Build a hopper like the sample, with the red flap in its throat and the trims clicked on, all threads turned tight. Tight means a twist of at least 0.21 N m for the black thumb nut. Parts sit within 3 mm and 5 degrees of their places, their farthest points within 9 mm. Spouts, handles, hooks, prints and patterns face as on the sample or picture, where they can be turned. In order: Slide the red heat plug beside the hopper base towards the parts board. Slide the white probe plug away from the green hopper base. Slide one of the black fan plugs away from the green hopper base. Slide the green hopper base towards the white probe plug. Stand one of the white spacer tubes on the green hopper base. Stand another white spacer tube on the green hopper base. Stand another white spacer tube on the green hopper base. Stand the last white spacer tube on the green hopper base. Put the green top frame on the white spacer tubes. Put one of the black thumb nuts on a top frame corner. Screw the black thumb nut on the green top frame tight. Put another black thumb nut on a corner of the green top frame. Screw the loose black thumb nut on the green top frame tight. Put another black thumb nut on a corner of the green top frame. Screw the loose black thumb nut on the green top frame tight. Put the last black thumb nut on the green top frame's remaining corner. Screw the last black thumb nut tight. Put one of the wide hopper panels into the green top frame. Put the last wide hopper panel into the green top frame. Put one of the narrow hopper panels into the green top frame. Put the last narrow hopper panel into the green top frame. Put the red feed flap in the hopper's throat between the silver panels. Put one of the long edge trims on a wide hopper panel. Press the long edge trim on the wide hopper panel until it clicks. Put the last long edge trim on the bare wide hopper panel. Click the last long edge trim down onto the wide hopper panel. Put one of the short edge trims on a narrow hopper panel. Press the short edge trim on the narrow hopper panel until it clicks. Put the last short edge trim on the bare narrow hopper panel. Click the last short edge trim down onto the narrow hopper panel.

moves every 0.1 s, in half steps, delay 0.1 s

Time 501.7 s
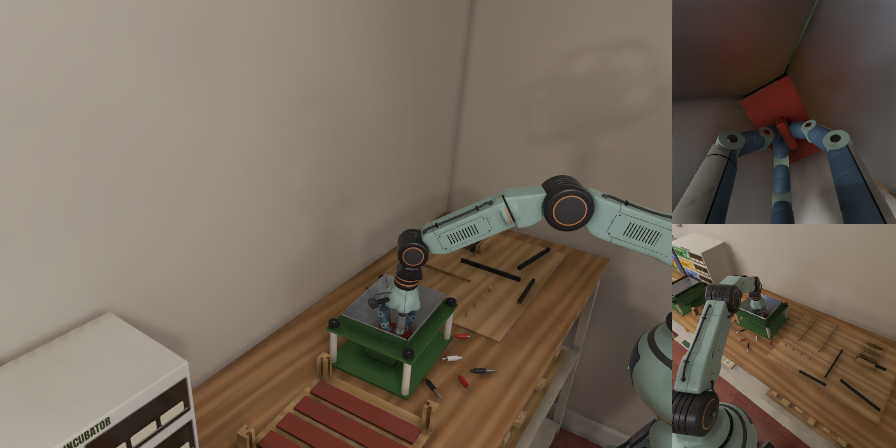C527 R542720529491600503500497600006t500489645i514507647m493500645e627623518

R500526500500498500500
R497516501
R497508501
R501504498i486491492m512499494
R502504496
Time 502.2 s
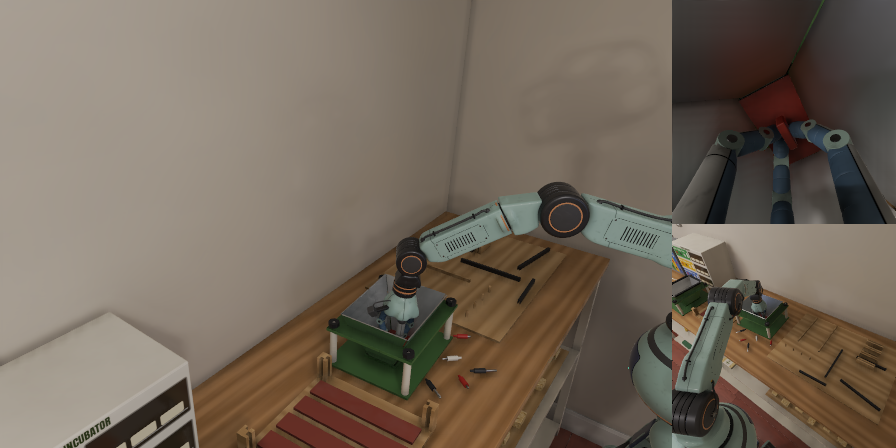C527 R542725529491600503499497600006t500489645i514507647m493500645e626626518

R503502499
R502502501
R501502503
R499502502
hold
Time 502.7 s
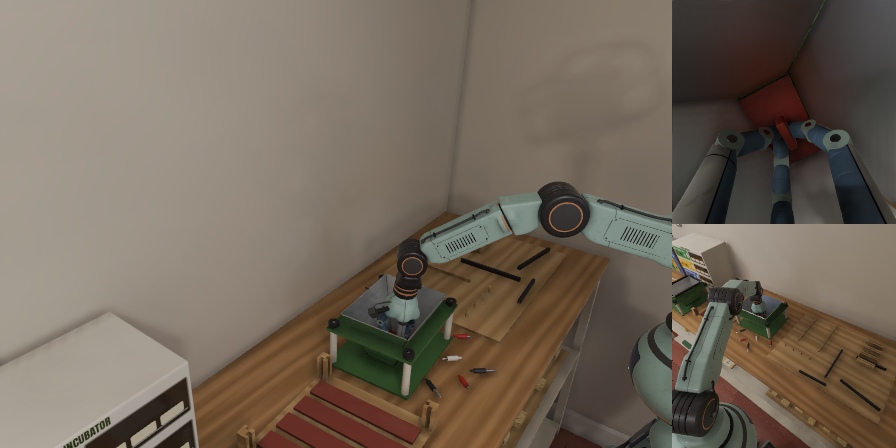C527 R543725529491600503499497600006t500489645i514507647m493500645e626626518

R500502500
hold
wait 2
R500492500
R500482500
R498474499
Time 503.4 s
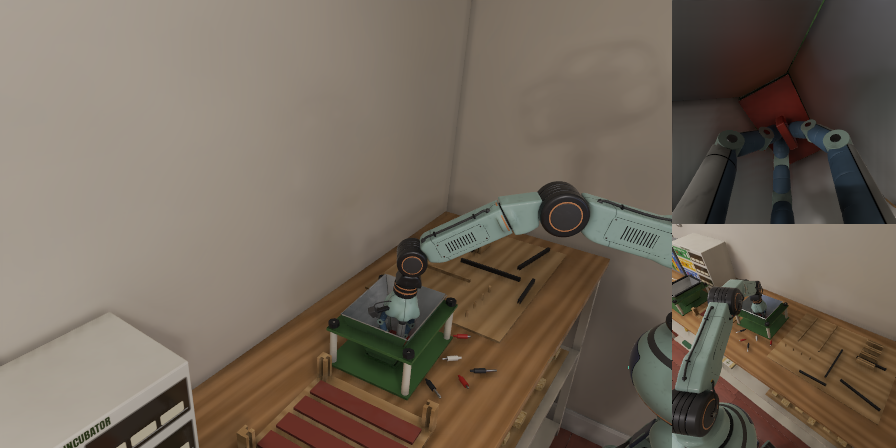C527 R543724529491600503499497600006t500489645i514507647m493500645e626625518

R501476498i486490492m513500494
R500484500
hold
R500500500
hold
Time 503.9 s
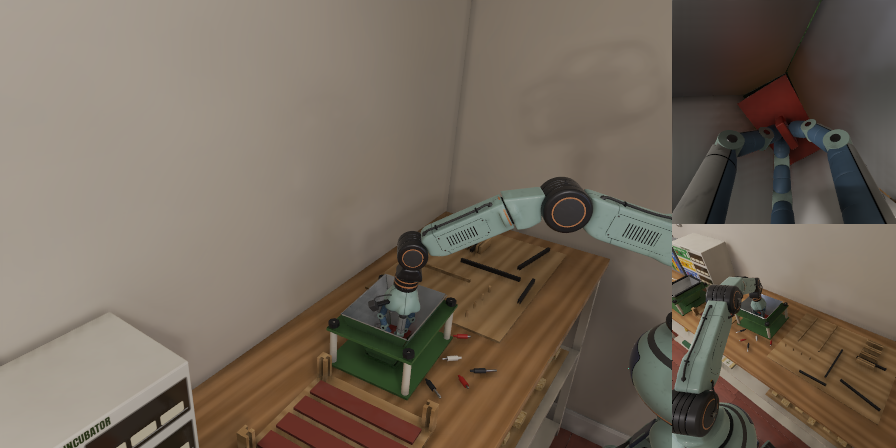C527 R543720529491600503499497600006t500489645i514507647m494500645e627623518

Ri484492491m511497493
hold
hold
R500502500500504500500
R500506500499508502500
R500508500499508502500
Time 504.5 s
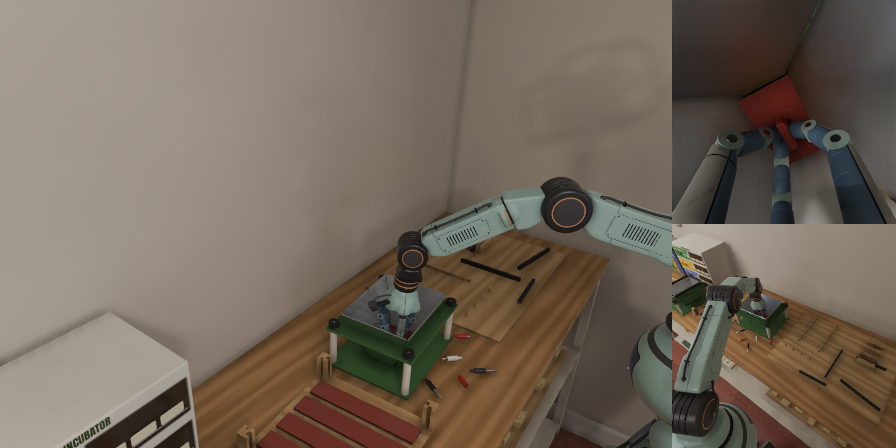C527 R543721529491600503501497600006t500489645i514507647m493500644e627623518

R502510501499506502500
R500514500
R500514500
R500510500
R497508501
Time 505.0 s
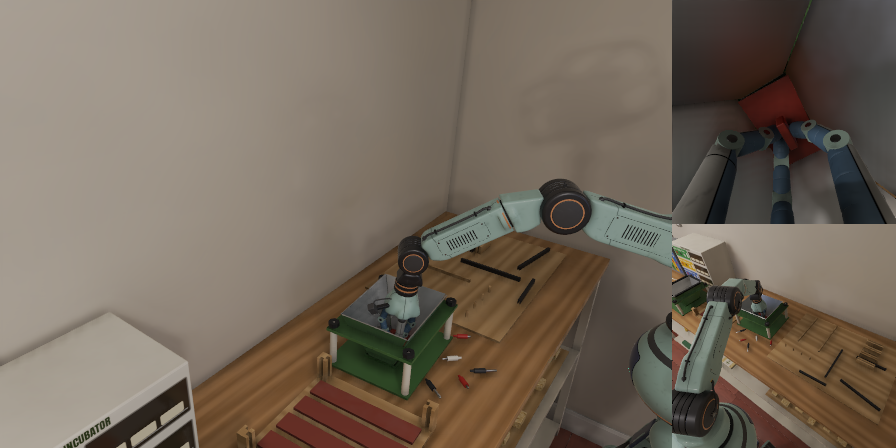C527 R543724529490599503505498600006t500489645i514507647m493500644e626624518

R498506499
R502504496
R504502497
R504504502
Ri485491491m511498494
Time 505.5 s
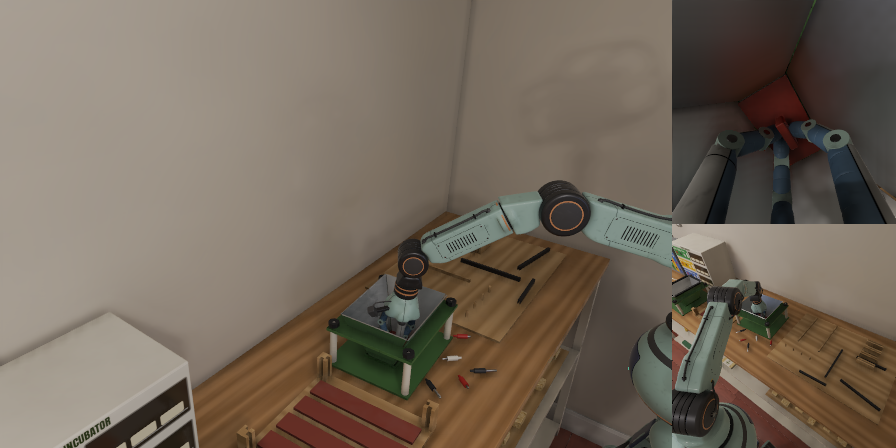C527 R543725529490599503505498600006t500489645i514507647m494500644e626625518

R501502503
R497504501
R498504499
hold
hold
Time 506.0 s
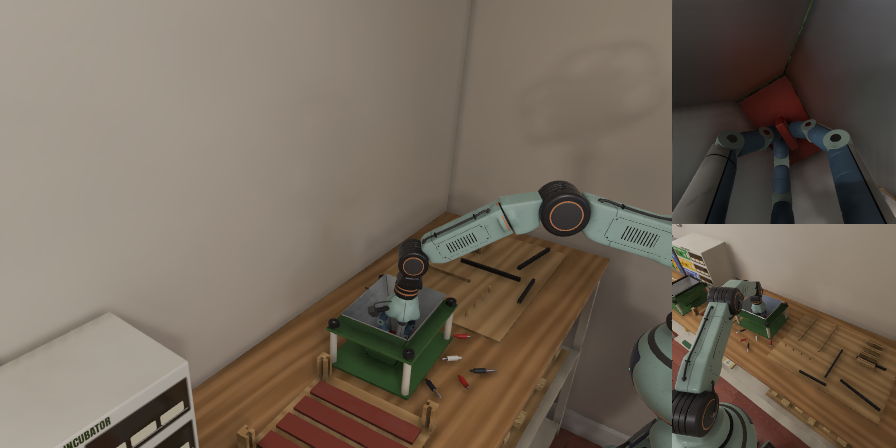C527 R543725529490599503505498600006t500489645i514507647m493500644e626625518

hold
Rt500503498i492495496m506499497
Rt500499500i499500500m500499500
Rt500498500i502501500m498501500
Rt500496500i503502500m496502500
Rt500492501i506504500m490508501
Rt500490502i505504500m489509502
Rt500489502i502502500m492507502
Rt500491502m495506502
